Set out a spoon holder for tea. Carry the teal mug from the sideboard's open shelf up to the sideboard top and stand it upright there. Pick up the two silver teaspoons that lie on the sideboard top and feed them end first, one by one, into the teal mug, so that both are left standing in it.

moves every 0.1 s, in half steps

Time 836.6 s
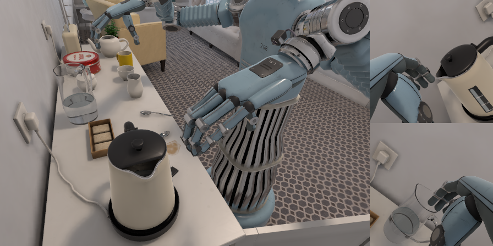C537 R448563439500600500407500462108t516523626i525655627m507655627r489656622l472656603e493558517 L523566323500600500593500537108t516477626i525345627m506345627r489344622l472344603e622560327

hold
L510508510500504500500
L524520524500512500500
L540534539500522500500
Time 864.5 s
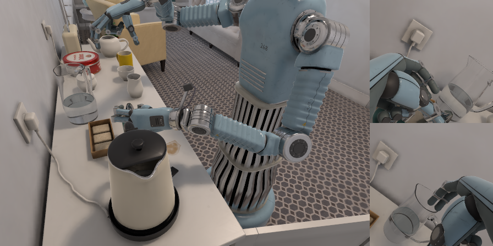C537 R448563439500600500407500462108t516523627i526655627m507655627r490564574l478561567e493558517 L465602394464529589593500537047t516442627i526379628m506379627r491437571l479440563e588613367

R504512499500494500500t500516501i500488500m500488500 L501488499
R511530497500486500500t500521501i500488500 L503472494
R517552497500476500500t500508499i500488500m500488500 L504452490
R521568496500468500500t500507500i500488500m500488500 L506436489
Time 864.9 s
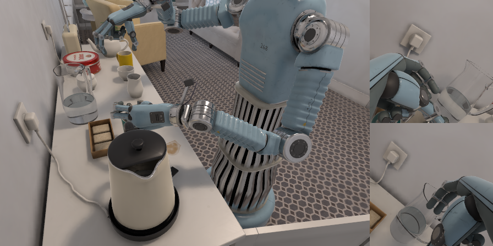C537 R450570439500600500412500453087t516539627i526642627m506643627r491563572l479561563e496562521 L465596393464529589593500537047t516442627i526379628m506379627r491437571l479440563e587612366

R523576494500464500500i500488500m500488500 L522438483
R523578494500464500500i500488500m500488500 L544448475
R525578494500464500500t500505498i500488500m500488500 L566468472
R525576494500464500500t500505499i500495500m500495500 L583488469
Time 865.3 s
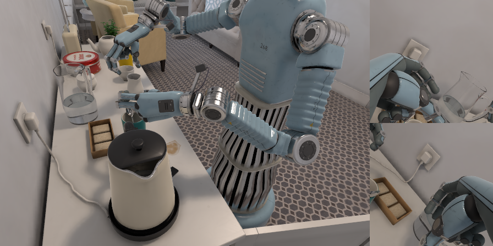C537 R454585437500600501426501433070t516542628i526628627m506629627r491563572l479561563e504572529 L472585389464530589593500538047t516442627i526379628m506379627r491437571l479439563e592610361

R524574495500464500500t500511500i500495500m500495500 L592500466
R523572494501464499500t500512500i500497500m500496500 L592504466
R523568494501464499500t500502500m500497500r500500499 L593506468e600486495
R524566493499464499500t500501500 L593506468e602482499
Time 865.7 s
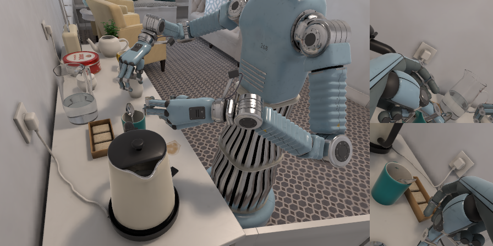C537 R460603436500600502451502413052t516553628i526621627m506621627r491563572l479561563e510577533 L494586380464530588593500538047t516442627i526379628m506379627r491437571l479439563e613608358

R527562493500464500500t500503500i500498500m500498500 L593504468e602474502
R528560494500464500500t500511500i499494500m500494499r500500497l501500497 L593504465e601470509
R530556493500464500500t500504500i500499500m501500500r500501500l501500500 L593504465e596470519
R530552493500464500500i500502500m500502500 L592506466e589472529
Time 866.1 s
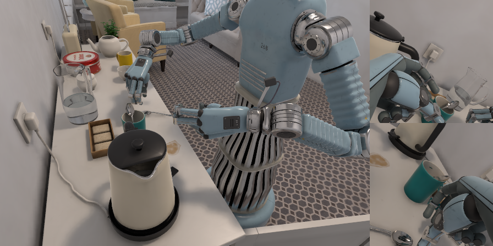C537 R466617434500600501477501403042t516559628i525617627m507618627r491563570l480561561e512581533 L515586373464530588593500538047t516442627i526379628m506379627r491437571l479439563e635602360

R524540493500470500500 L580504472e571478530
R520530494501476499500m500501500l500500501 L563504478
R510518498500486500500 L538502484
hold
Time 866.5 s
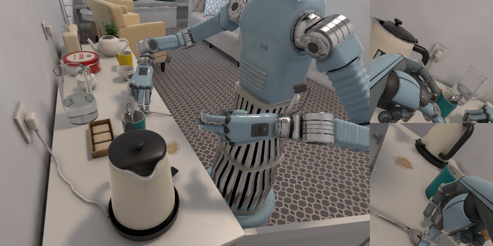C537 R470624433500600501495501400047t516557628i526621627m507621627r491563571l479561563e512583530 L528587368464530589593500538047t516442627i526379628m506379627r491437571l479439563e647598365

hold
L500500500
hold
R499510504503500500500
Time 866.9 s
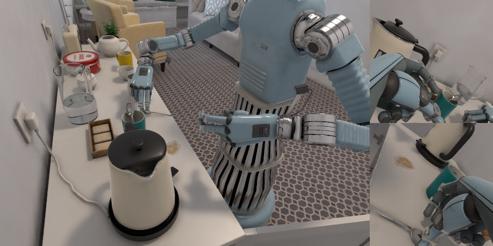C537 R470624433500600501495501400047t516557628i526621627m507621627r491563571l479561563e512583530 L528587368464529589593500537047t516442627i526379628m506379627r491437571l479439563e647598365

R493526507
R493530507
R497528503500502500500
R500520500
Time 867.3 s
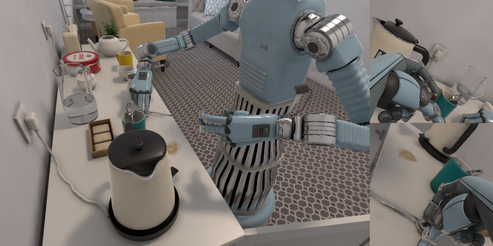C537 R469630434500600502495502400047t516557628i526621627m507621627r491563571l479561563e513585530 L529587368464529589593500537047t516442627i526379628m506379627r491437571l479439563e647598365

R500516500
hold
R500508503
hold
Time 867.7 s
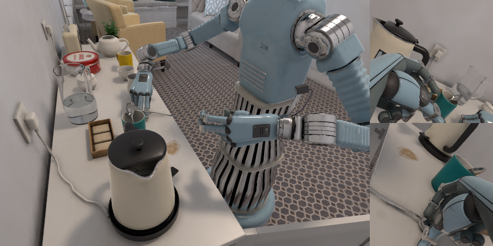C537 R469631434500600501494501400047t516557628i526620627m507621627r491563571l479561563e513586529 L529587368464529589593500537047t516442627i526379628m506379627r491437571l479439563e647598366

Rt500501500i500498501m500498500
Rt500504499i500495500m500495500
hold
Rt500504499i500495500m500495500
Rt500505499i500495501m500495500
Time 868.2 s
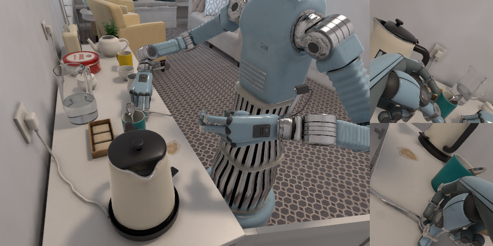C537 R469631434500600501494501400037t516563627i526617626m507615627r491563571l479561563e513586529 L529587367464529589593500537047t516442627i526379628m506379627r491437571l479439563e647598366

Rt500505499i500495501m500495500
Rt500505499i500495501m500495500
R501508504t500505502i500495501m500495501
Rt500504500i500495501m500495500
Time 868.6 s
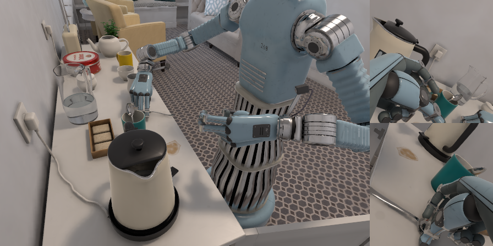C537 R469631434500600501494501400025t516570628i526613627m507609627r491563571l479561563e513586529 L529587368464529589593500537047t516442627i526379628m506379627r491437571l479439563e647598366

Rt500505499i500495500m500495500
Rt500500501i499495501m500500499
Rt500498501i499495500m500502500
Ri499495501
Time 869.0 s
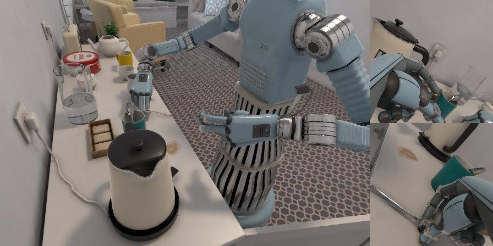C537 R469631434500600502494502400020t516572628i525608627m507608627r491563571l479561563e513586529 L529587368464529589593500537047t516442627i526379628m506379627r491437571l479439563e647598365

Ri500495500
hold
Ri500495500
Ri500495500
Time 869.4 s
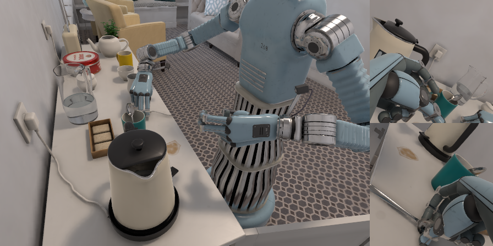C537 R469631434500600502494502400020t516570628i526604627m507608627r491563571l479561563e513586529 L529587368464529589593500537047t516442627i526379628m506379627r491437571l479439563e647598365

hold
Ri500495500
R500508503i500495500
Ri500495500
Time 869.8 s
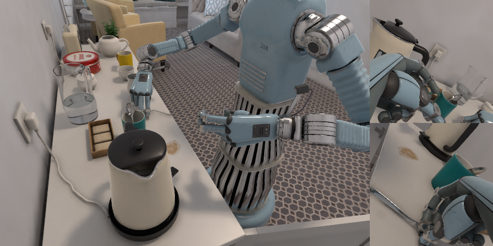C537 R469631434500600502494502400017t516570628i526598627m507608627r491563571l479561563e513586529 L529587368464529589593500537047t516442627i526379628m506379627r491437571l479439563e647598365

Ri500495500
Rt500503500i500500501m500499500
Rt500510497i499499499m500497499r499500498l501500498
Rt500514496i499497499m500494499r499499496l501500496
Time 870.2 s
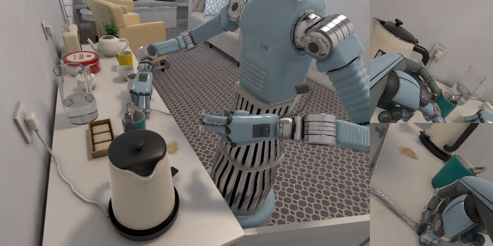C537 R469631434500600503494503400010t516574627i525596627m507606627r491563570l479561562e513586529 L529587368464529589593500537047t516442627i526379628m506379627r491437571l479439563e647598365

Rt501514495i499495498
Rt501509497i499496499m500496499r500500496l501500496
Ri499495499m500497499r500500496l501500497 L500500500
Rr500500496l501500497
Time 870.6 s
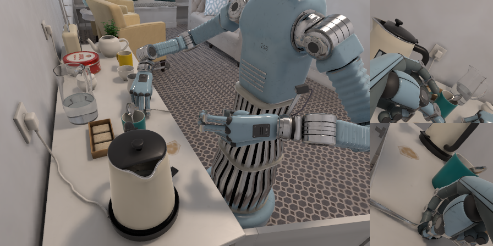C537 R469631434500600502494502400001t516581625i525595626m507601626r491562565l479561557e513586529 L529587368464529589593500537047t516442627i526379628m506379627r491437571l479439563e647598366

Rr500500496l501500497
Rt501506498i499494499r500500496l501500497
Rr500500496l500500497
R501498501
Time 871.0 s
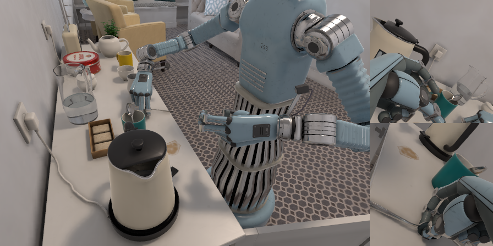C537 R469631434500600502494502400001t515581625i526595627m507601626r491562561l479561553e513586529 L529587368464529589593500537047t516442627i526379628m506379627r491437571l479439563e647598366

R501486501r499501498l500501497
R500462500500500506500
R501440499502500513500t502506498m500498500r499502499
R506422500502500521500
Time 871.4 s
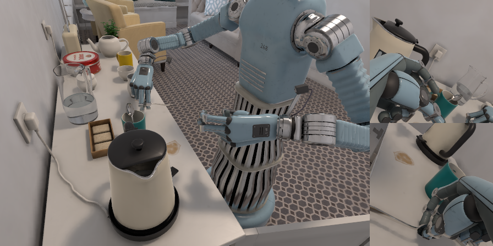C537 R469621434493600503494503400000t515581625i526594627m507601626r490563559l478562551e512583531 L529587368464529589593500537047t516442627i526379628m506379627r491437571l479439563e647598366

R506410500502502533500
R506406491502502535500r500502499
R504410482502500535500
R501424470502500535500
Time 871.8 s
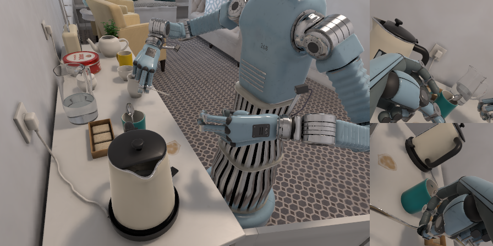C537 R469601432466594505492503400000t516581625i526594627m507601626r491564558l478562551e510575535 L529587368464529589593500537047t516442627i526379628m506379627r491437571l479439563e647598365

R501442465503502537500
R500454458503502537500
R498460453502500535500
R497466446502500535500
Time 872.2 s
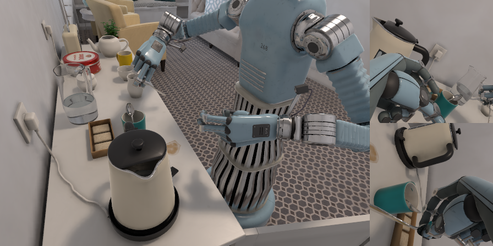C537 R467591422442581508490503401000t516581625i526594627m507601626r491565558l478562551e504575527 L529587368464529589593500537047t516442627i526379628m506379627r491437571l479439563e647598366

R495470442503502537500
R495470439503502537500
R495470436502500535500
R494470438502500535500
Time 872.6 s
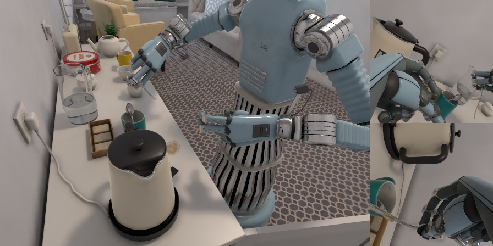C537 R465584410425565510488502401000t516581625i526594627m507601626r491565558l478562551e499578512 L529587368464529589593500537047t516442627i526379628m506379627r491437571l479439563e647598366

R494472438502500538500
R494476438502502538500
R492480436502502535500
R492490439503500531500
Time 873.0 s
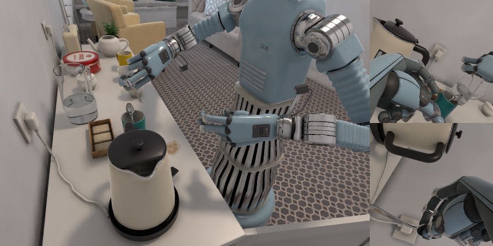C537 R462577394409539513486501401000t516581625i526594627m507601626r491565558l478562551e497580497 L529587368464529589593500537047t516442627i526379628m506379627r491437571l479439563e647598366

R492502448502500524500t503506498i498494498
R495506468502500516500
hold
R500502500
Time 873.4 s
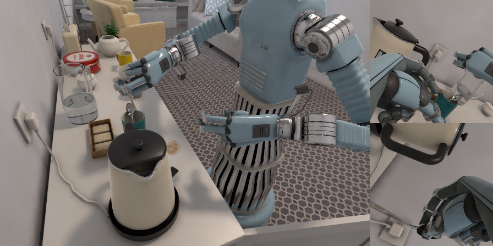C537 R461577388405529514486501401000t516581626i526594627m507600626r491565558l478562551e497582489 L529587367464529589593500537047t516442627i526379628m506379627r491437571l479439563e647598366

hold
hold
hold
R503512497500500506500
R506528494500500511500
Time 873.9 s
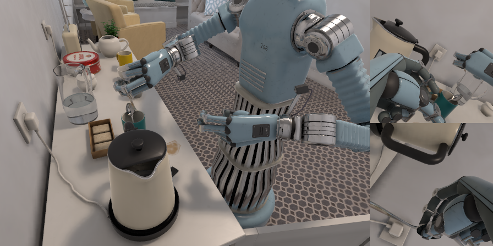C537 R462578388405528514486500401000t516581626i526594627m507600626r491565558l478562551e498583490 L529587368464529589593500537047t516442627i526379628m506379627r491437571l479439563e647598365

R508546500
R511560508
R513568513
R514568514
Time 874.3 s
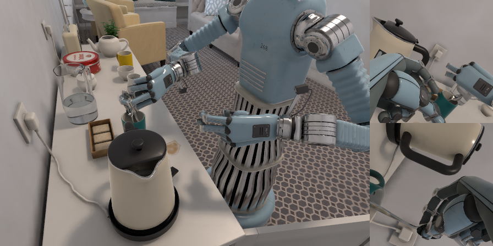C537 R464591389404525514486500401000t516581626i526594627m507600626r491565558l478562551e503591493 L529587368464529589593500537047t516442627i526379628m506379627r491437571l479439563e647598366

R513560513
R511552511
R509538508
R506524506t502504498i499495498
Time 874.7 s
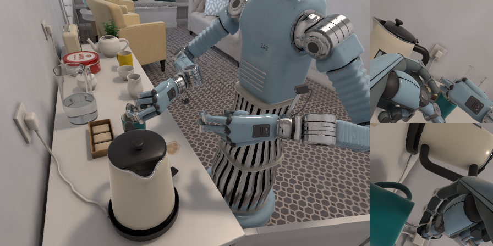C537 R466602392404525514486500401000t516581626i526594627m507600626r491565558l478562551e509596496 L529587368464529589593500537047t516442627i526379628m506379627r491437571l479439563e647598365

Rt501501500i500498500m500499500
Rt500499500i500501500m500501500
Rt500496500i500504500m500504500
Rt500498500i500505500m500506500
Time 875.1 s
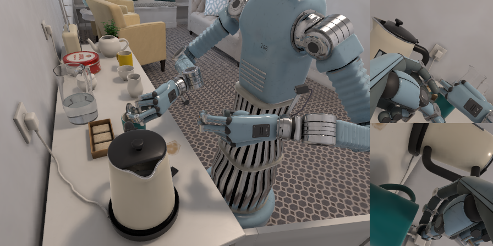C537 R466603392404525514486500401004t516579626i526596627m507601626r491565558l478562551e509597497 L529587368464529589593500537047t516442627i526379628m506379627r491437571l479439563e647598366

Rt500484501i501516500m500510501r500499506l501499505
R500500500t500487501i500515500m500508501r500499505l501499504
Rt500488501i499510500r500499509l501499508
Rt500496501l501500504
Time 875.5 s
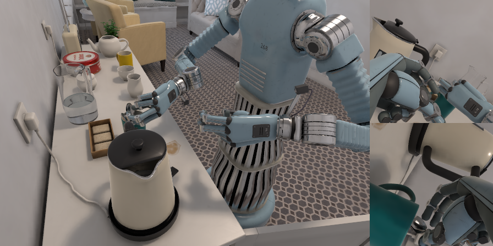C537 R466603392404525514486500401030t516565627i526612627m507611627r491563564l479561556e509597497 L529587368464529589593500537047t516442627i526379628m506379627r491437571l479439563e647598366

Rt500503500m500501500r500500506l500501504
Rt501504498l501500502
Rr499500503l501500502
Rt500500499l501500502
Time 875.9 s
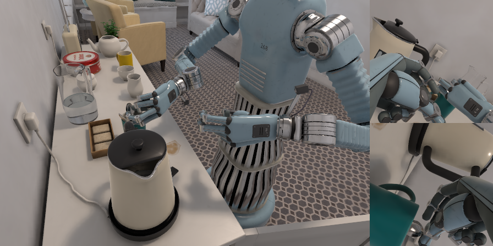C537 R466603392404525514486500401029t516566627i525612627m507612627r491563570l479561561e509597497 L529587368464529589593500537047t516442627i526379628m506379627r491437571l479439563e647598366

Rl501500502
Rr500500501
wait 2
R504484501t500498500i500503500m500503500
R508466500t500494500i500506500m500507500
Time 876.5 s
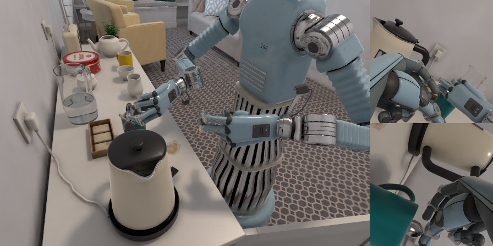C537 R467602392404525514486500401031t516565627i525613627m507613627r490563572l479561563e509597497 L529587368464529589593500537047t516442627i526379628m506379627r491437571l479439563e647598366

R516452498t500494501i500507501e482482490
R525446503i500505500m500505500
R545452514t500495500i500503500m500503500
R564464523
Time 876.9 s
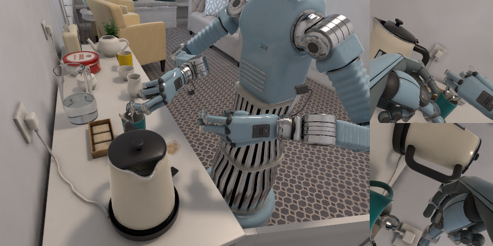C537 R473591393404525513486500401044t516559627i525620627m507620627r490563572l479561563e506594495 L528587368464529589593500537047t516442627i526379628m506379627r491437571l479439563e647598366

R577480530t500498500
R584490534
R585494536e528528497
R584496534e527526493
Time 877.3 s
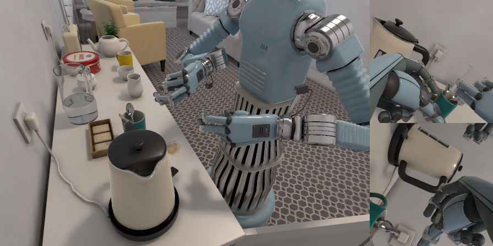C537 R491588400404525513487500401046t516558627i525620627m507621627r490563572l479561563e511599495 L529587368464529589593500537047t516442627i526379628m506379627r491437571l479439563e647598366

R570496529
R551498522
R527500512
hold
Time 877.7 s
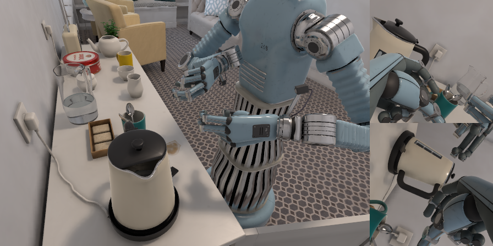C537 R502587404404525513487500401047t516557627i525620627m507621627r490563572l479561563e516603493 L529587368464529589593500537047t516442627i526379628m506379627r491437571l479439563e647598366

R500500500
hold
hold
hold
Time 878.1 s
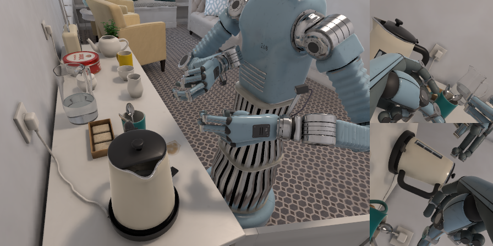C537 R502588404404525514486500401047t516557627i525620627m507621627r490563572l479561563e516604493 L529587368464529589593500537047t516442627i526379628m506379627r491437571l479439563e647598366

hold
hold
hold
hold
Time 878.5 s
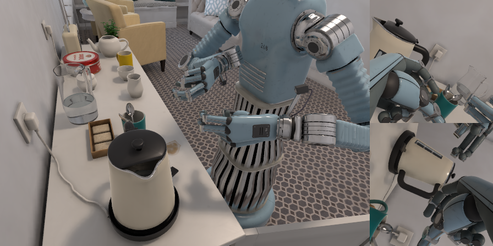C537 R502588404404525514486500401047t516557627i525620627m507621627r490563572l479561563e516604493 L529587368464529589593500537047t516442627i526379628m506379627r491437571l479439563e647598366

hold
hold
hold
hold
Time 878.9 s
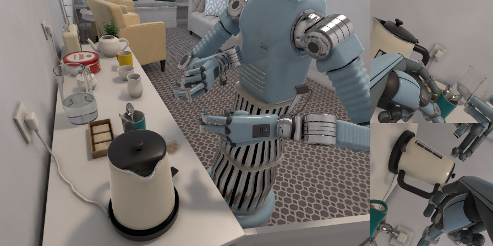C537 R502588404404525514486500401047t516557627i525620627m507621627r490563572l479561563e516604493 L529587368464529589593500537047t516442627i526379628m506379627r491437571l479439563e647598366

done
